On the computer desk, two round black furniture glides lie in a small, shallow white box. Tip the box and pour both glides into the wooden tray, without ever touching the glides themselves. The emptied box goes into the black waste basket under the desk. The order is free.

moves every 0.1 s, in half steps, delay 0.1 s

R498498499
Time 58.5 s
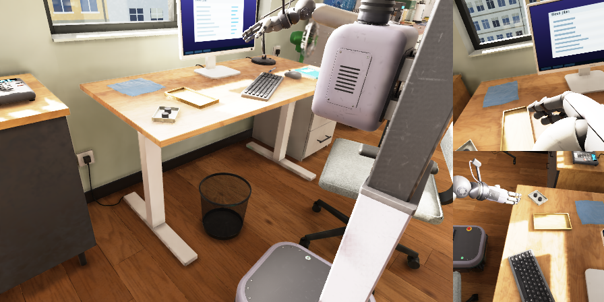C531 R525540524426555461461512591081t513490603i518589604m503590605r489590602e639530505

R498502499
R498510499e500514500
R499524497e500526500
R499538497e500540500
R499550497e501550498
R498560499e501556498
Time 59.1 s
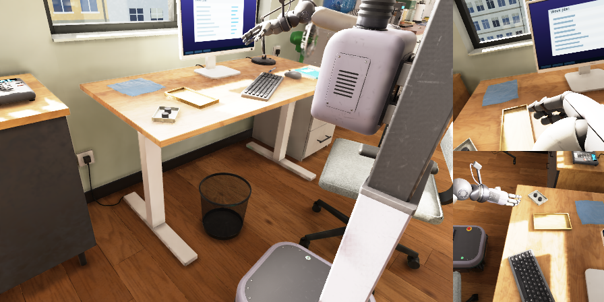C531 R525545524426555461461512591081t513490603i518589604m503590605r489590602e639536505

R498562499e501558498
R498558499e500556500
R499556497e500556500
R499550497e500554500
R498552499e500554500
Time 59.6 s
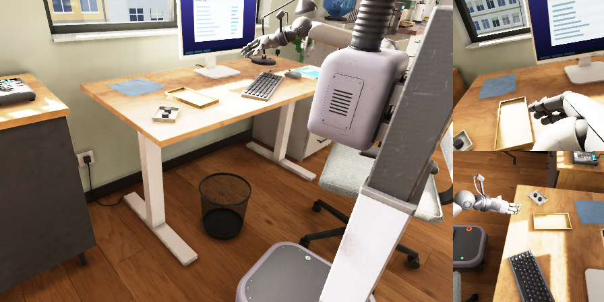C531 R525557524426555461461512591081t513490603i518589604m503590605r489590602e639547505

R498552499e500556500
R498554499e500558500
R498558499e500560500
R498556499e500560500
R499556497e500560500
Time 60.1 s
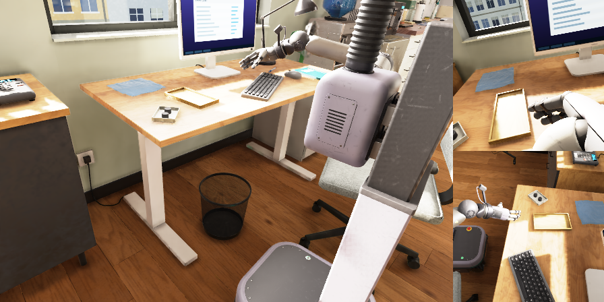C531 R525568524426555461461512591081t513490603i518589604m503590605r489590602e639557505

R499556497e500558500
R499554497e500556500
R498554499e500556500
R498552499e500556500
R498548499e500554500
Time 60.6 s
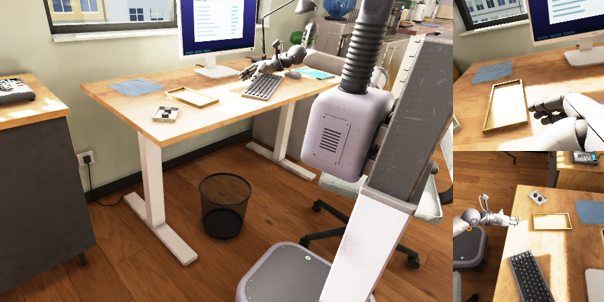C531 R525579524426555461461512591081t513490603i518589604m503590605r489590602e639568505

R498536499e500546500
R500522500
hold
hold
R499502497
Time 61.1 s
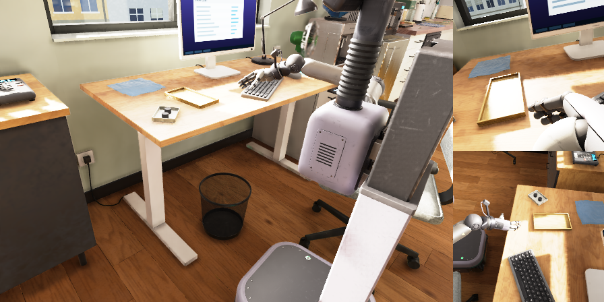C531 R525586524426555461461512591081t513490603i518589604m503590605r489590602e639576505

hold
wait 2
Rt500494498i501510496m500511498r499510496
Rt501487494m500512497r499512495
Rt502485493i501509496m500511498
Ri501507496m500506498
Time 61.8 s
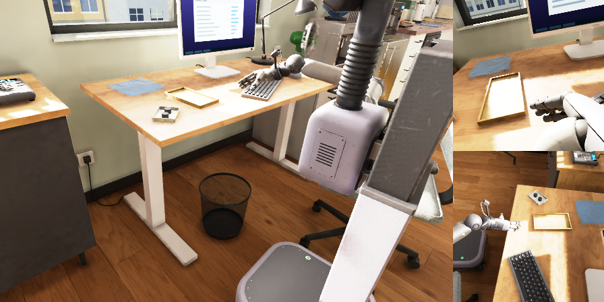C531 R525587524426555461461512591081t513484601i518595602m503598604r489598599e639577505

Rm500503499
hold
hold
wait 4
R497498498
hold
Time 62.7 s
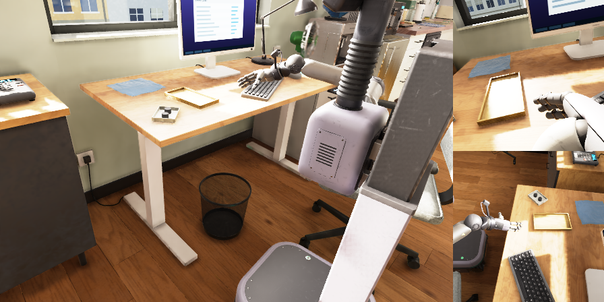C531 R525587524426555461461512591081t515476597i519602598m503604602r489602597e639576505

hold
hold
R499498497504498498500
R498498499509494494500
R495498497519488489500
R491498496527482484500
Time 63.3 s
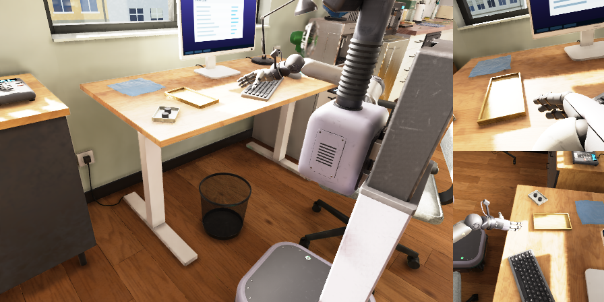C531 R525587523427557461460511591081t515476597i519602598m503604602r489602597e639576505

R484498492534478482500
R478498490536476478500
R473498487539476478500
R469498485539476478500
R463498483539476478500e457440507
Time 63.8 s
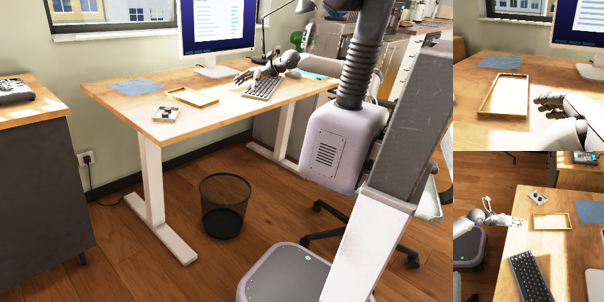C531 R522587522443575468446495584081t515476597i519602598m503604602r489602597e633564507

R458498480539476478500e450440507
R452498478539476478500e442438505
R447498475539474478500e434436502
R441500470539474478500
R434500468539476478500
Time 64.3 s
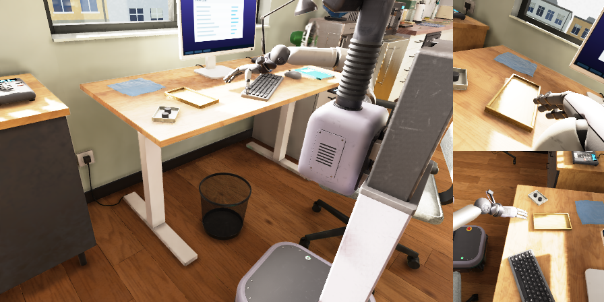C531 R513587519461590482431484570081t515476597i519602598m503604602r489602597e621551507

R429500465539476478500
R426502463539476478500
R420502461539474478500
R413504457539474478500
R407504455539476478500
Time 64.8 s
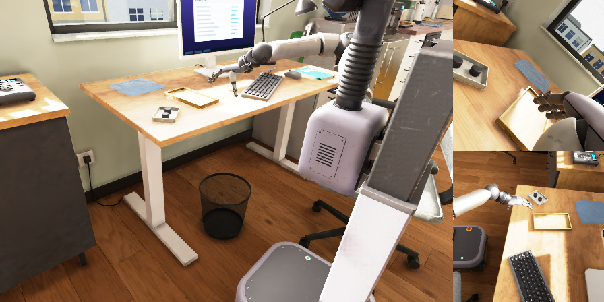C531 R500588513476597501418479553081t515476597i519602598m503604602r489602597e605540505

R404506453538476479500
R402508452537476481500
R407508455534478482500
R426508463526482486500
R446506473518488491500
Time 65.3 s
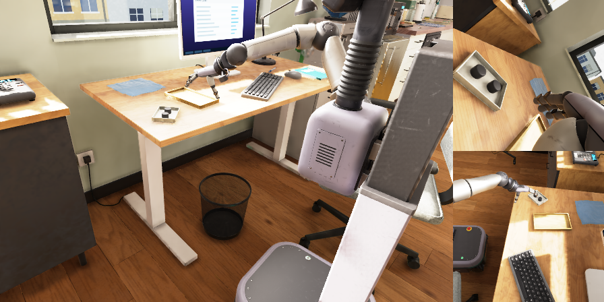C531 R481590505489596524407481533081t515476597i519602598m503604602r489602597e581533496

R469502485511494495500
hold
hold
hold
hold
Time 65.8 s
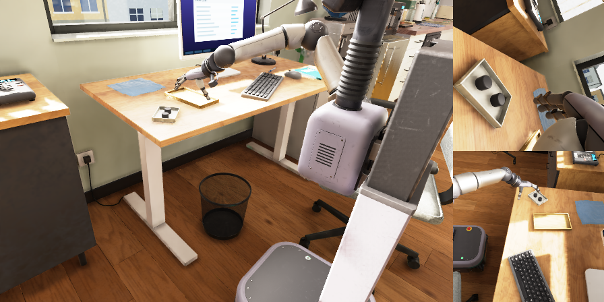C531 R474590502492595532405483526081t515476597i519602598m503604602r489602597e573533492

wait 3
R501498498
hold
hold
R493504496504496498500
R483510493508494496500
R459516485516488491500
R437522475523484487500
R415526465530482484500e407532455
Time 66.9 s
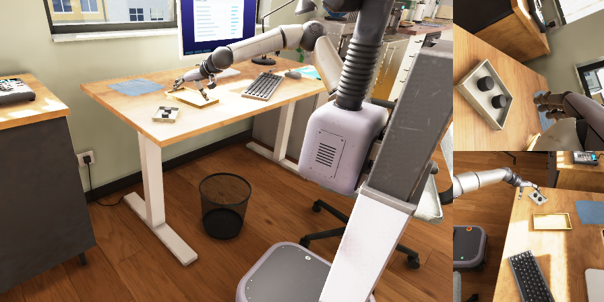C531 R471592501493593536404484521081t515475597i519602598m503604602r489602597e567534489

R401528458533480483500e397546446
R402532459530480484500
R415538465527480484500
R442540478522484488500
R468536491516488491500
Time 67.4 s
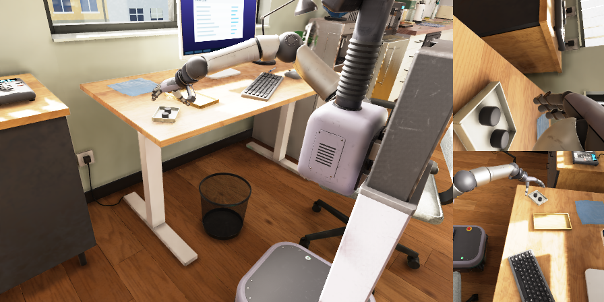C531 R454598495497585553400493507081t515475597i519602598m503604602r489602597e550542480

R487522498
hold
R500502500
hold
hold
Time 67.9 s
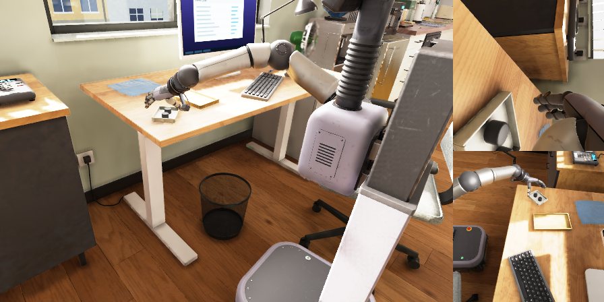C531 R450602494498581558400496501081t515475597i519602598m503604602r489602597e546547477

R502502501
R501508503
R501518506
R500528507
R500534507
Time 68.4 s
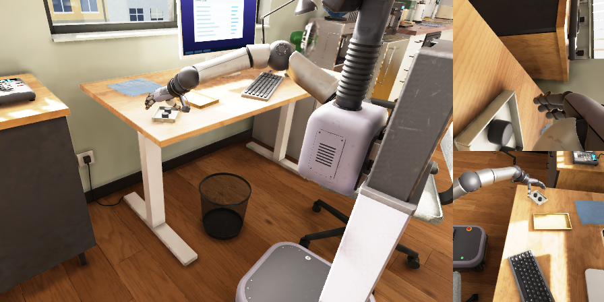C531 R450605494498581558400496501081t515475597i519602598m503604602r489602597e545547478

R501534506
R501526506502502501500
R502518504
hold
hold
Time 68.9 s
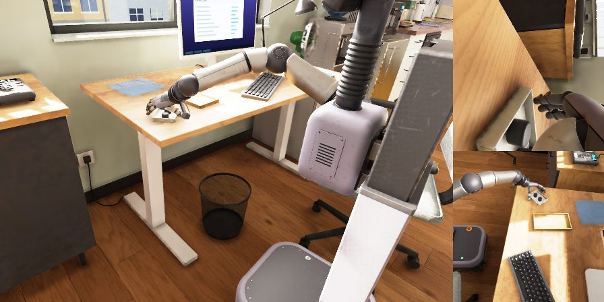C531 R450610496498581559400496502081t515475597i519602598m503604602r489602597e544550478

hold
hold
Rt499505503i499496503m500489504
Rt498513506i499490505
Rt497514506i499490505m500489504
Rt497515504i500490504m500489502
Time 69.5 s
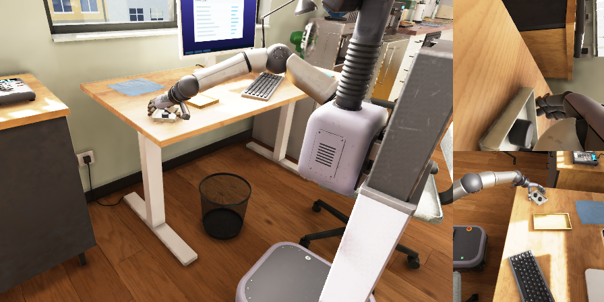C531 R450611496498581559400496502081t513483601i518595601m503595606r489602597e544550478

Rt498512503i500491503m500489502
Rt498509501i500489503m500492501
Rt498506500i500489503m500492500
Rt498506499i500489502m500491500
Rt499508500i499489502m500490500
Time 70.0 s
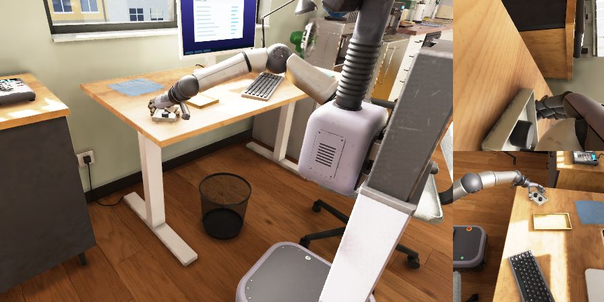C531 R450611496498581559400496502081t510491602i518585605m503583607r489602597e544550478

Rt499509501i499489502m500489500
Rt498509501i499489502
hold
hold
R500494500
R500484500
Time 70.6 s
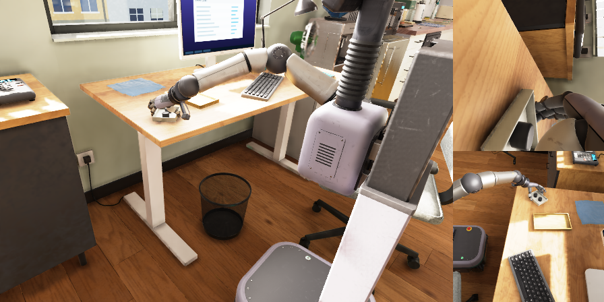C531 R450611496498581559400496502080t509490602i517583605m503582607r489602597e544550478

R500466500
R503446502500502500500e511486505
R508424513497508501500e516480508
R514412526492516502500
R524418540483518503500
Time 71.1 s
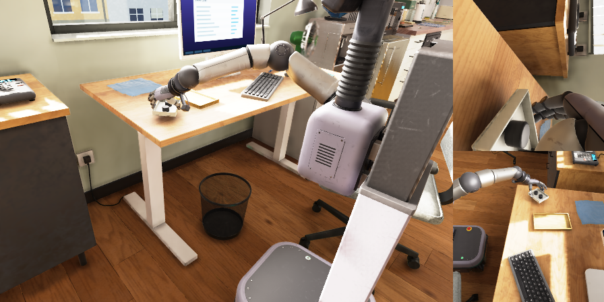C531 R450602497499582558400496505079t509490601i517582605m503582607r489602597e546548478

R531434552473520504500
R538454562467518507500t501509501m500495500
R542470566464518507500m500494500
R544482570466516508500m500493499
R546490569468514508500t499509501
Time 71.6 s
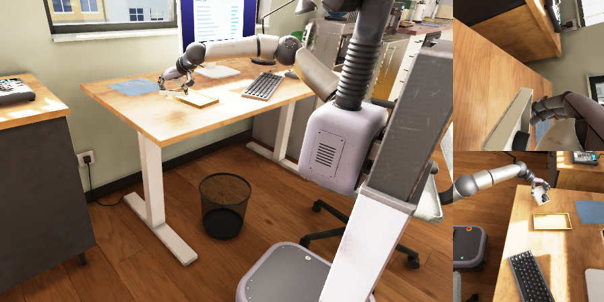C531 R457591509503592540402495519077t509491602i518582605m503578607r489602597e553544485

R539494557474510507500t498509501m500493500e537514549
R528498540482506505500t497509501
R516498523489504502500
hold
hold
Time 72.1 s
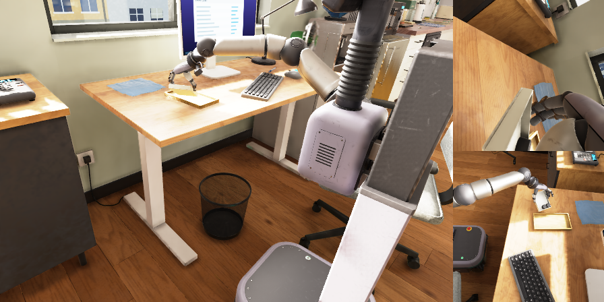C531 R463591518501597525403495525077t507491601i518582605m503578607r489602597e560546494

hold
hold
R502494501496502502500
R504492508488504504500
R508486517476508508500
R512484525466512511500
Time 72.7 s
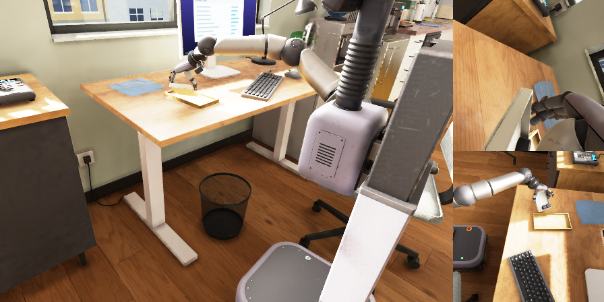C531 R464590519501598521404495527077t507491601i518582605m503578607r489602597e560547495

R516482530460514514500
R518484534456514516500
R522488536455514518500
R522494536455514518500
R523500537456514519500
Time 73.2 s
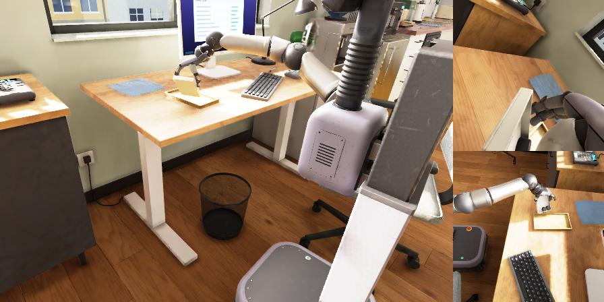C531 R467588525491599491408495538077t507491601i518582605m503578607r489602597e564551500

R525504538456514519500
R527508539455514521500
R527512539455514521500
R528516538457514522500
R526518537457514522500
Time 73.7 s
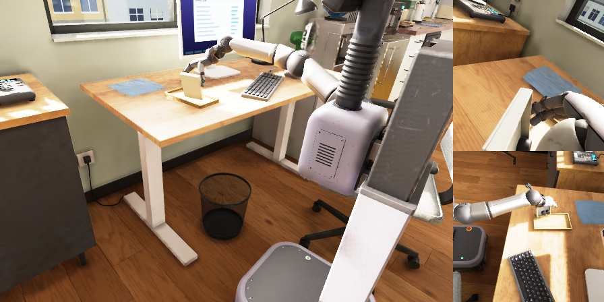C531 R471589532476589462412497548077t507491601i518582605m503578607r489602597e569559506

R526518534457514522500
R524518533457512522500
R522516532456512523500
R521516530457510524500e513558516
R520514528457506524500
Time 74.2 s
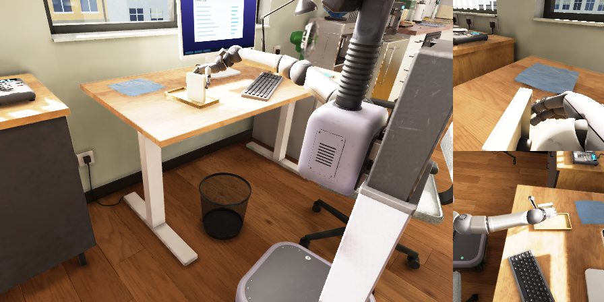C531 R475592539459568440418500557077t507491601i518582605m503578607r489602597e575568511

R520514528457504524500
R518512524460502524500
R514510519464502522500
R510508514472502517500
R506506509481500511500
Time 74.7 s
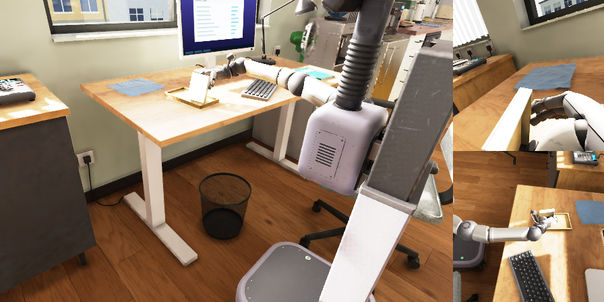C531 R479594544448541425419503558077t507491601i518582605m502578607r489602597e575578512

R504502505
R503500499496500502500
R501498498
hold
hold
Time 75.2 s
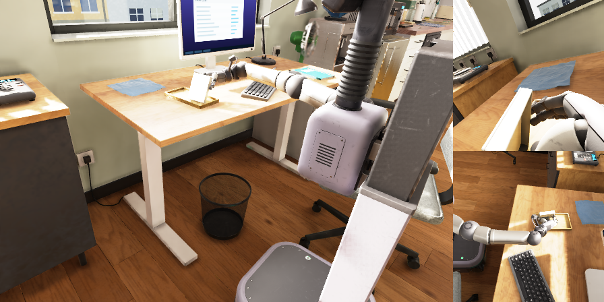C531 R479595545446534423419504558077t507491601i518582605m502578607r489602597e573581511

hold
hold
hold
R499496497
hold
R501496496
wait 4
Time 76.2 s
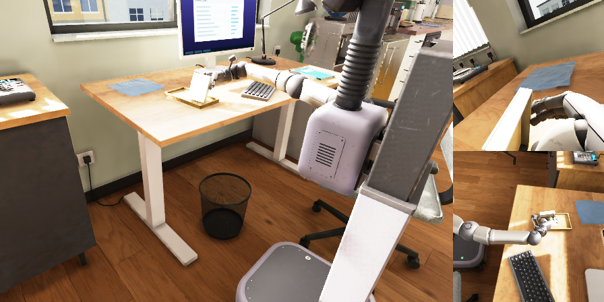C531 R479595545446534423419504558077t507491601i518582605m502578607r489602597e574581512

R501490496
R502478494
R509456489506506499500
R519436486512512496500
R528424483520520492500
R535422480525528488500
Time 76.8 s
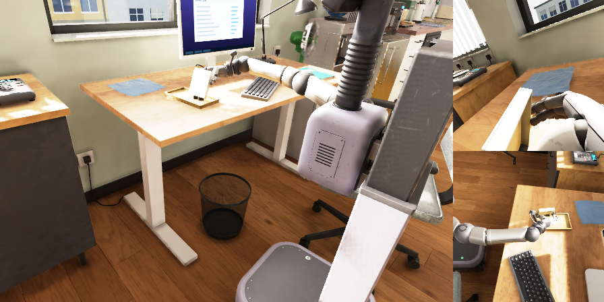C531 R481586543443539428422502563077t507491601i518582605m502578607r489602597e583575515

R540426476527532484500
R543430471527534484500e592424496
R545436465527534482500
R547440459525534481500
R548446453523536479500
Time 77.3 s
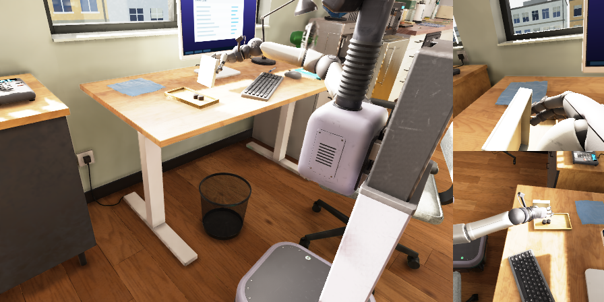C531 R489574540435557450438498578077t507491601i518582605m503578607r489602597e599562515

R549452444523536477500
R549460434521536476500e547426462
R545470424521538476500e535434461
R543480413519538474500
R540490400519538474500
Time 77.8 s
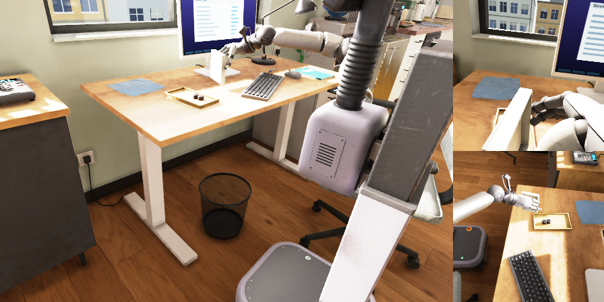C531 R499567528437574477458493591077t507491601i518582605m503578607r489602597e610546507

R538500386516538472500
R533512375515536474500e474436456
R527524369512534474500e456444458
R521532367511532476500e439444455
R516538367508528477500
